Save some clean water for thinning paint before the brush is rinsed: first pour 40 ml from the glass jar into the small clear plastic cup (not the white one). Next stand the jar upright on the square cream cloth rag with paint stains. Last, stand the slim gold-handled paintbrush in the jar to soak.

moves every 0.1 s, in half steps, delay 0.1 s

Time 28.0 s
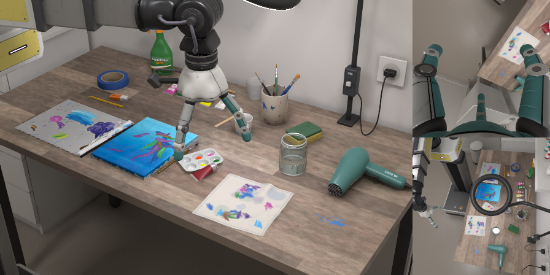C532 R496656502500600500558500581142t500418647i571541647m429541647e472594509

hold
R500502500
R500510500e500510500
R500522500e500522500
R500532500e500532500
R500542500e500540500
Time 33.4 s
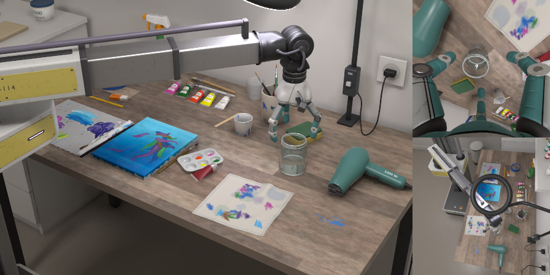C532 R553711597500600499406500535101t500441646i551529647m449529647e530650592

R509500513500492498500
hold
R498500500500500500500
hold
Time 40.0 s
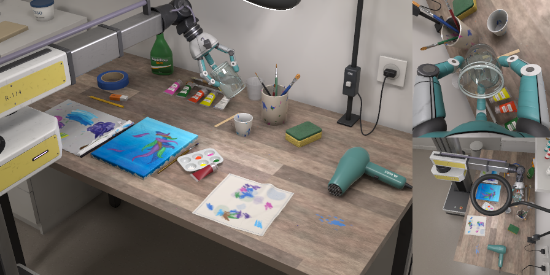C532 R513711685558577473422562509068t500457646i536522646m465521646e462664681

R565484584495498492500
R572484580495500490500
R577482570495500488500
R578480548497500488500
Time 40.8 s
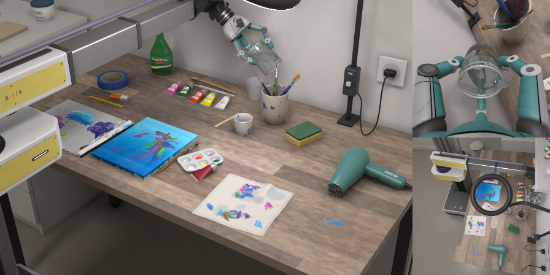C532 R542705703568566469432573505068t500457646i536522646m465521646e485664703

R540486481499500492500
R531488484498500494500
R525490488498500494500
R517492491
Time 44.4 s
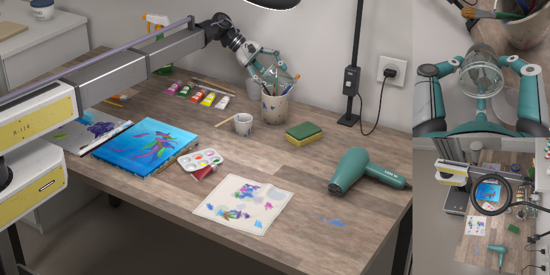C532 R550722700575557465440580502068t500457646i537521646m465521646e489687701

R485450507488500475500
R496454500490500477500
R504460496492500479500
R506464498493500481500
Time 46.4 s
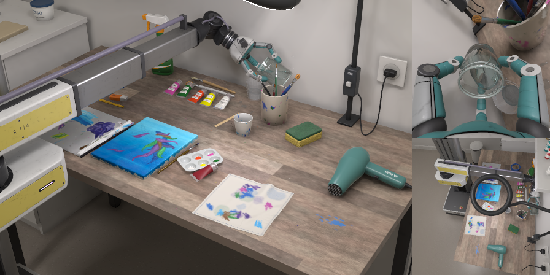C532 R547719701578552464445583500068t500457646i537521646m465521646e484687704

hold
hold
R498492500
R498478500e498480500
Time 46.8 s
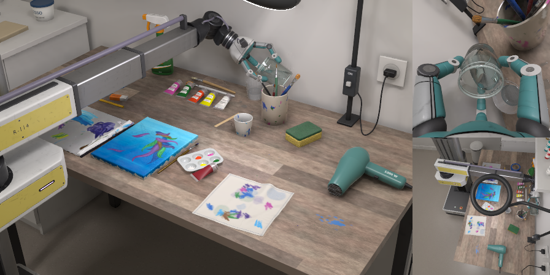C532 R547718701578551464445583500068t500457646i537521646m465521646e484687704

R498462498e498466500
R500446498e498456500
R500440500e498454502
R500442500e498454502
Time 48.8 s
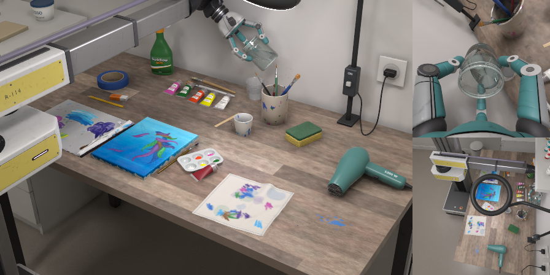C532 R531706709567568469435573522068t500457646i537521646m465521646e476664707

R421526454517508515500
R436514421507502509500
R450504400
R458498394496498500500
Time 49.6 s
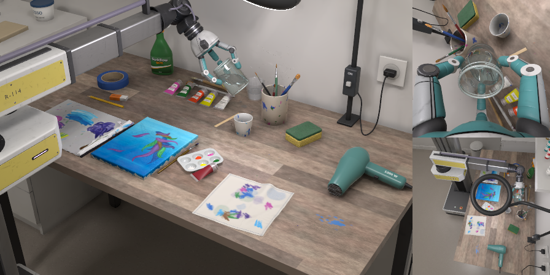C532 R510708673562573472431568524068t500457646i537521646m465521646e457663670

R477490390490496495500
R479490390492494497500
R479492388494494498500
R481494388496496500500
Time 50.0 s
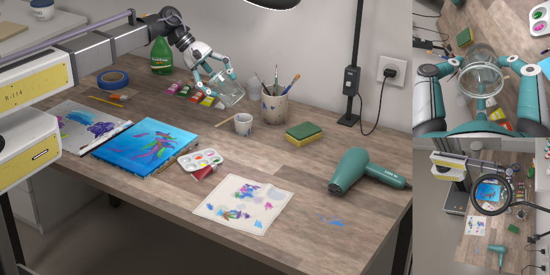C532 R506706649565570471432571517068t500457646i537521646m465521646e450663649

R485500388496498502500
R489504389498500504500
R491510389502500506500
R495514389505500508500
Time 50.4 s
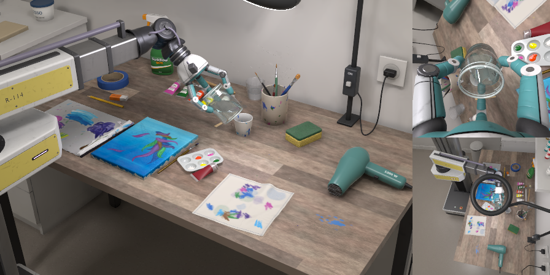C532 R504708626563572471429569516068t500457646i537521646m465521646e446663627

R501518390507502513500
R505524392511504515500
R511530395515508519500
R516534395518510526500
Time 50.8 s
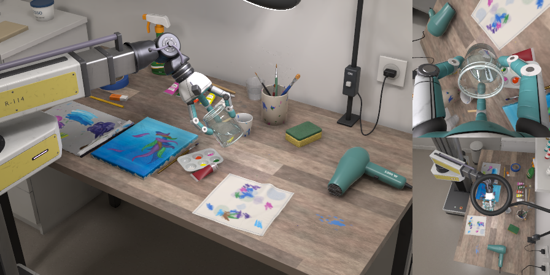C532 R504713603554580475423559523068t500457646i537521646m465521646e450663605

R526538398522514530500
R532538400525516534500
R538534405527518538500
R539528409525518540500
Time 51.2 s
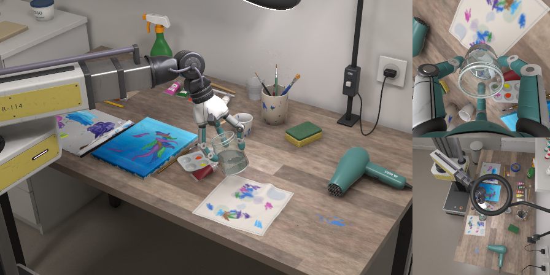C532 R510721582530594486415533540068t500457646i537521646m465521646e468663583

R535520419521518536500
R528512432516516529500
R520506445512512523500
R517502459509510519500
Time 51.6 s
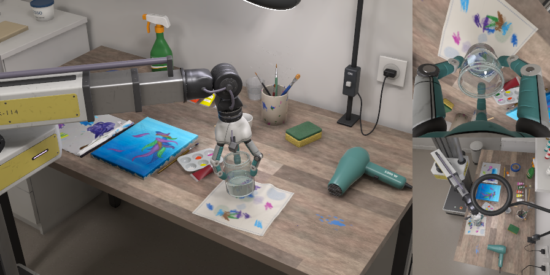C532 R516725568507600497415508553068t500457646i537521646m465521646e487663566

R512500471505506514500
R507500483503504508500
R503498492502502504500
hold
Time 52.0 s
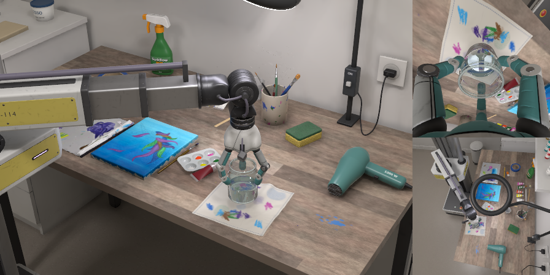C532 R518725564500600500417500556068t500457646i537521646m465521646e493663561

R500500500m529482488
hold
hold
hold
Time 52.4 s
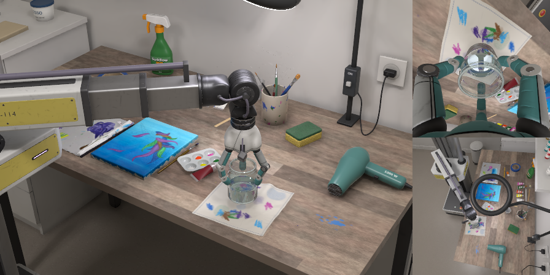C532 R518725564500600500417500556068t500457646i537521646m465521646e493663561

R500504500
R500514500e500518500
R500526500e500528498
R500528500e500530498
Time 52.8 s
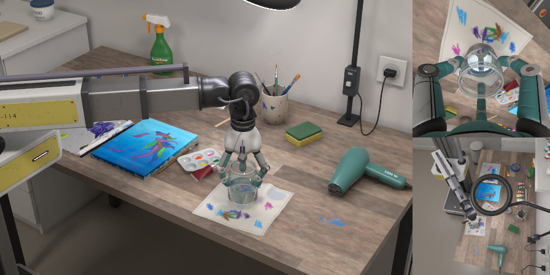C532 R518728564500600500417500556068t500457646i537521646m465521646e493666561

R500518500e500520498
Re500508500
hold
hold
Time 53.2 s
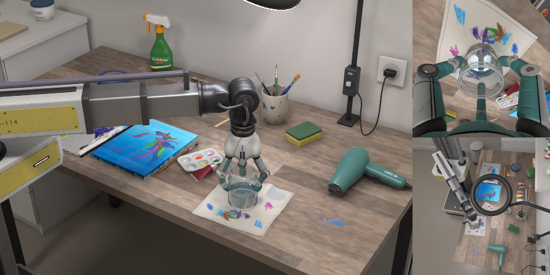C532 R518730564500600500417500556068t500457646i537521646m465521646e493668561

R498502498t500520495i474486492m525484491
Rt500515497i477487493m522486493
R500500500t500500503i493496502m506496502
Rt500478505i514508505m485509505
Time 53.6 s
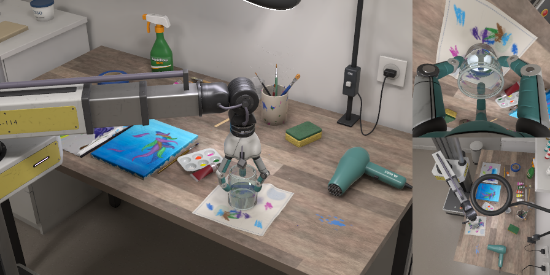C532 R518730564500600500417500556069t500456647i537521647m464520647e493668561

Rt500465501i531518501m468519501
Rt500468498
Ri521512496m478513496
Rt500493498i511506497m489506497
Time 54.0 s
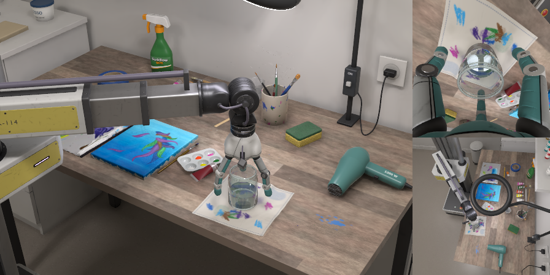C532 R518730564500600500417500556137t500422648i565538648m434538649e493668561

Rt500496499m495503498
Rt500499499i501501499m498501499
R501500510t500512499i496498499m503498499
R502500526i493496500m506497500
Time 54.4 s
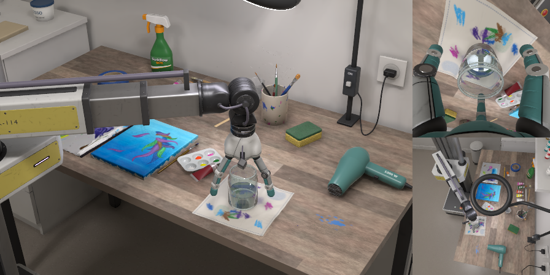C532 R518730564500600500417500556142t500421647i569540647m430540647e493668561

R504500548t500512500i492495500m508495500
R505500567t500507500i491495500m509495500
R504500575t500505500i490494500m509495500
R502500576t500504500i491495500m509495500
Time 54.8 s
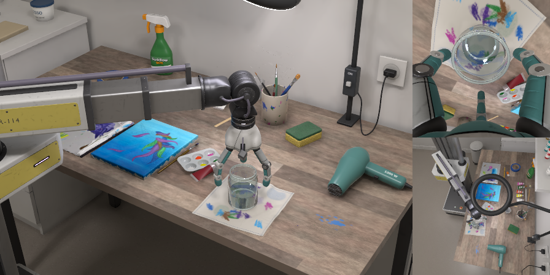C532 R519730577500600500417500556117t500435647i558533647m441534647e494668572

R488500573t500504500i491495500m509495500
R471500566t500505500i490494500m509495500
R451500554500502500500t500506500i490494500m509495500
R438500541t500507500i490494500m509495500
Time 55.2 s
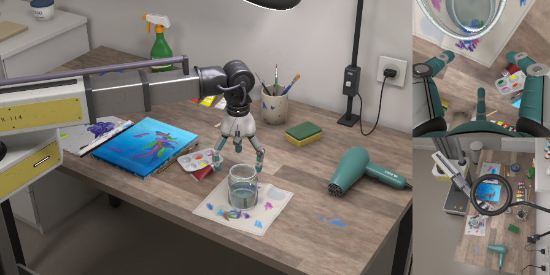C532 R513730591500600500417500556097t500440647i547527647m451528647e489668584

R429500530502504500500t500508500i491495499m510495500
R426500522t500508500i490494495m510494498
R424500518500502500500t500508500i490494491m510494494
R424500516500502500500t500508500i490494488m510494490
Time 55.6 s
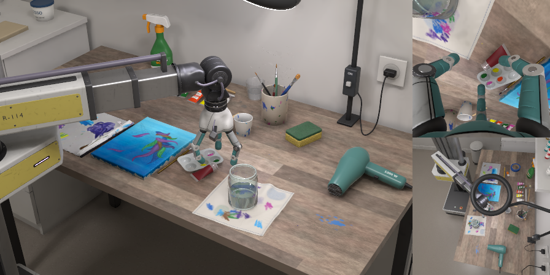C532 R498730596500600500418500558072t500450647i534520643m463521645e474668588

R424500516t500508497i491495490m509495488
R426500518500502500500t500510493i491495494m509495491
R426500518500504500500t500510490i491495498m509495495
R424500516t500511488i495497499m509495498
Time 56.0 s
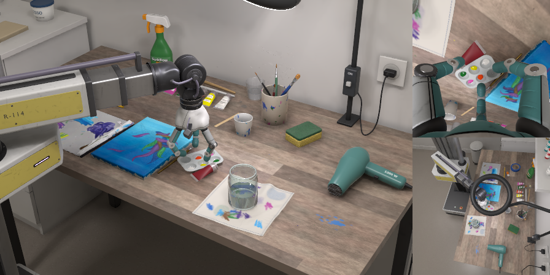C532 R482730600501600500420500559047t500462641i524514633m474515633e459668590

R433500515500502502500t500510492i495497500m505497499
R445500512500502502500t500509496i495497500m505497500
R463500509t500507499m504498500
R473500506t500506500
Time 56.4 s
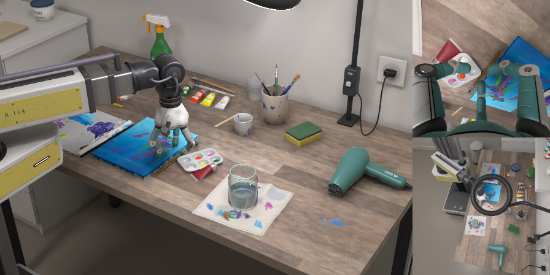C532 R470730602500600500420500560030t500473633i518510633m481511633e448668591

R486500503t500505500
Rt500506500m501499500
Rt500503499i497498498m503498498
Rt500500499i500500499m500499500
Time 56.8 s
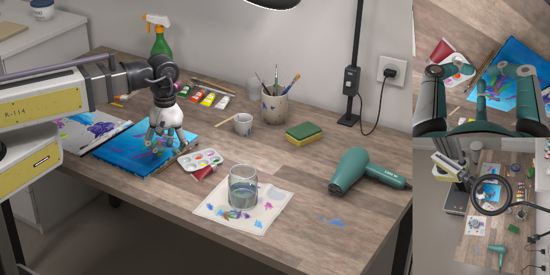C532 R468730603500600500420500560023t500480633i516509633m483510632e446668591

Rt500501500i501500500
R500508500m499501501e500508500
R500522500e498522500
R500538500e498536500
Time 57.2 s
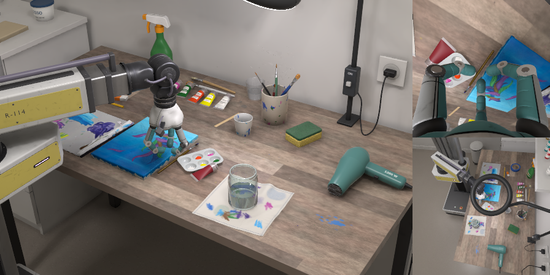C532 R468732603500600500420500560022t500480633i517509632m483510633e446670591

R500550500e498544500
R500554500e498546500
R500552500e498546500
R500542500e498542500
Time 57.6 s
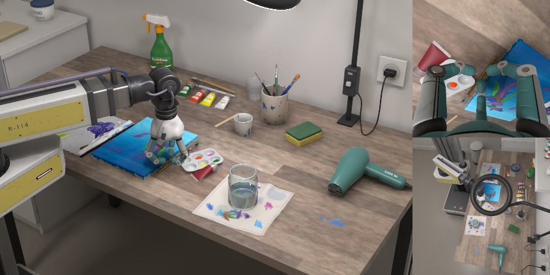C532 R469742603500600500420500560022t500481633i517509633m483510633e446680591

R500526500e498526500
hold
R500498500
hold
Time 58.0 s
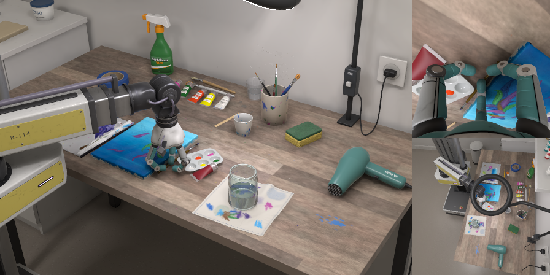C532 R469745603500600500420500560022t500481633i517509633m483510633e446684592

hold
R496498502
R490500505
R483500509
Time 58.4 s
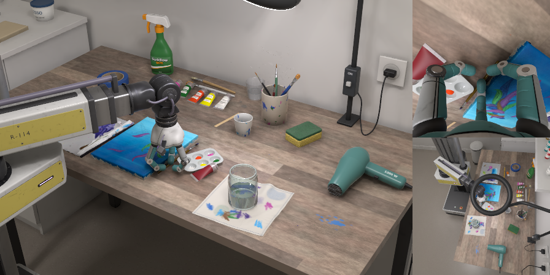C532 R468745603500600500420500560022t500481633i517509633m483510633e446683592

R481500509i500501500
R481498509
R483500507
R490500505
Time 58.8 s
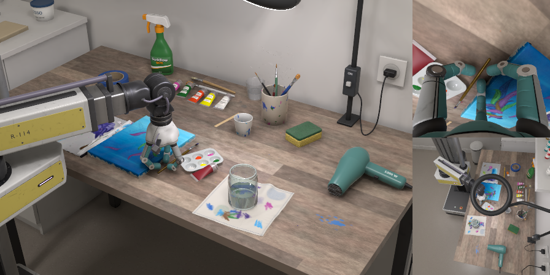C532 R464745605500600500420500560023t500481633i517510633m483509633e442683593

hold
R502500498
R504500496
R504500496500500498500
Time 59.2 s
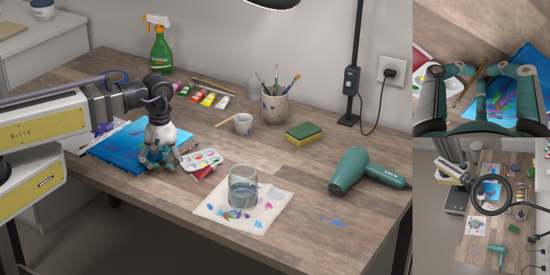C532 R464745605500600500420500560023t500481633i517510633m483510633e442683593

hold
hold
hold
hold
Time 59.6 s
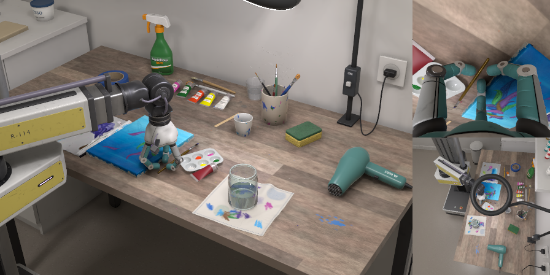C532 R464745605501600500420500561023t500481633i517510633m483510633e442683593

hold
hold
hold
R502502500
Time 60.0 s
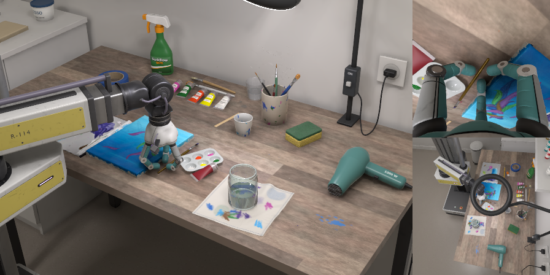C532 R464745605501600500420500561023t500481633i517510633m483510633e442683593

R502510500e502510500
R500514500e502514500
R498512500e500512500
hold
